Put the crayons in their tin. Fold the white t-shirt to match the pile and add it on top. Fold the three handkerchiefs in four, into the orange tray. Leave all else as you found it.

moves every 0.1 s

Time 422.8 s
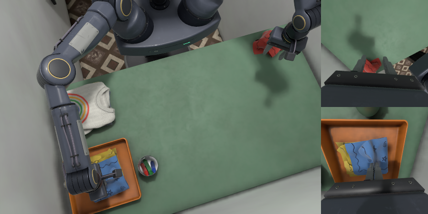C575 R447733239503600493536492407003e425660318 L607708356500600501408499539050e579601411

R496506514506500502500
R497506514506500503500
R497506513506500502500
R498507507504500501500
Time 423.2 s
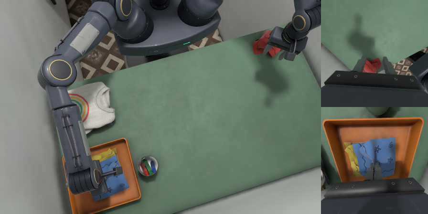C575 R445736244500600501536501407003e425661317 L607708356500600501408499539050e579601411

R499509502
R501510497
R502510494498500500500
R502508495
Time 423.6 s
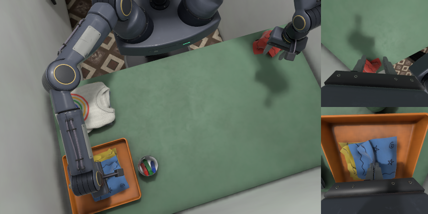C575 R446741242499600501536501407003e427664316 L607708356500600501408499539050e579601411

R501504497
R501501499499500499500
hold
hold
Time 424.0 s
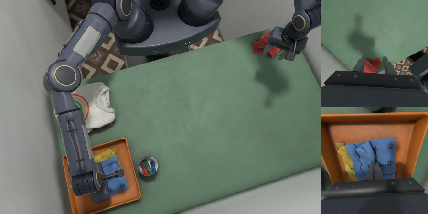C575 R446742241500600500536500407003e427665315 L607708356500600501408499539050e579601411

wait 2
R500500501
R500501501
R500503500
R500504500
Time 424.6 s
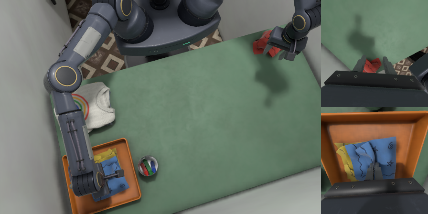C575 R446743241500600500536500407003e427666315 L607708356500600501408499539050e579601411

R501504501
R501504501
R501504500
R500502500
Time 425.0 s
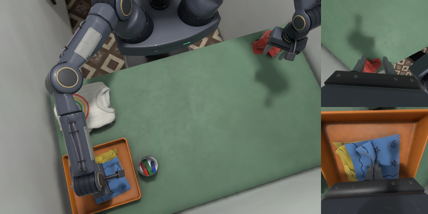C575 R446745241500600500536500407003e428667315 L607708356500600501408499539050e579601411

hold
hold
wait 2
R500500501
hold
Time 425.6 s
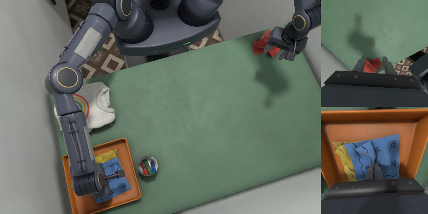C575 R446745241500600500536500407003e428667315 L607708356500600501408499539050e579601411

R500500501
hold
R500500501
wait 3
R499499503500500500516
R499500505
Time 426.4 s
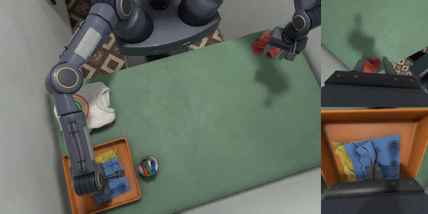C575 R446745241500600500536500407003e427667315 L607708356500600501408499539050e579601411

R499500505
R498499505e494502502
Re496502501
hold
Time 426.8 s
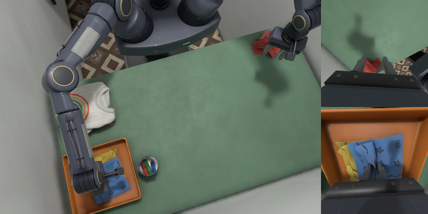C575 R445745243500600500536500407019e425667316 L607708356500600501408499539050e579601411

hold
hold
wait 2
R499499503500500500516
R499500505
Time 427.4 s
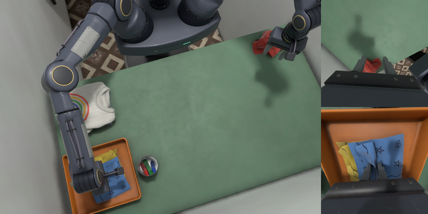C575 R445745243500600500536500407019e425667316 L607708356500600501408499539050e579601411

R498500505
R498499505
R499499504
hold
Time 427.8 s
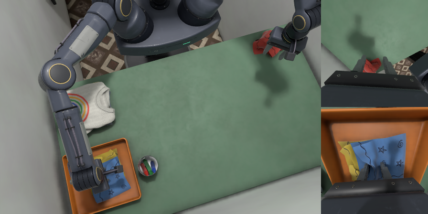C575 R445745245500600500536500407035e423665317 L607708356500600501408499539050e579601411

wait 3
R500499503500500500515
R499499504
R498500505
R498500505
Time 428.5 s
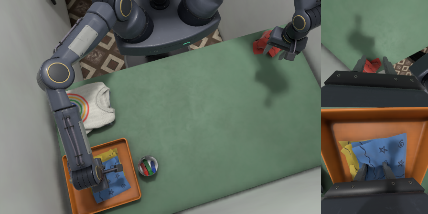C575 R444745246500600500536500407049e422665318 L607708356500600501408499539050e579601411

hold
R500500502
hold
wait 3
R500496501
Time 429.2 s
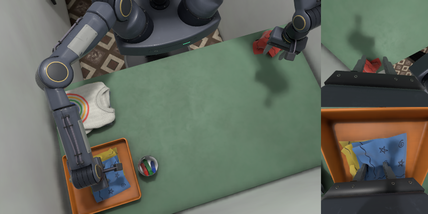C575 R444745246500600501536500407049e422664318 L607708356500600501408499539050e579601411

R500491501
R500484502
R501477503
R503473505499502500500
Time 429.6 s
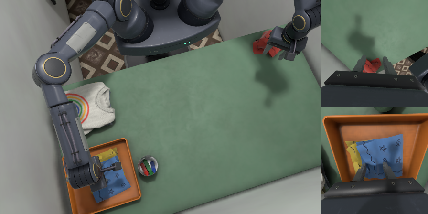C575 R444738247500600500535500406050e421660319 L607708356500600501408499539050e579601411

R504471509500505500500
R506472514500507500500
R508474516500507500500
R508475517500508500500e495482511
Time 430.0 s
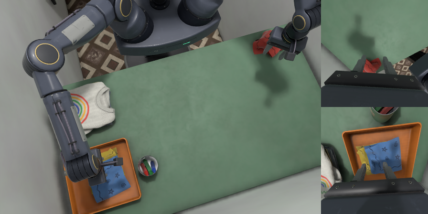C575 R447727252500600500527500404050e420650323 L607708356500600501408499539050e579601411

R508475518500509500500
R507477517501508500500
R507479515501506500500
R505485511500504500500
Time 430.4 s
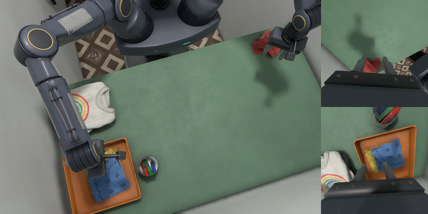C575 R450717259500600500515500401050e418642329 L607708356500600501408499539050e579601411

R503491507500503500500
hold
R501498501
hold
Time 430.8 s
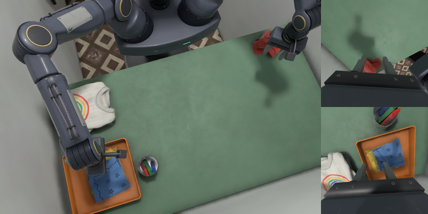C575 R451715260500600500513500401050e418640330 L607708356500600501408499539050e579601411

hold
R502498503500501499493 L500500502499498500493
R505496505500501498500 L500501504499495500500
R509492508500502497500 L500502507500492500500
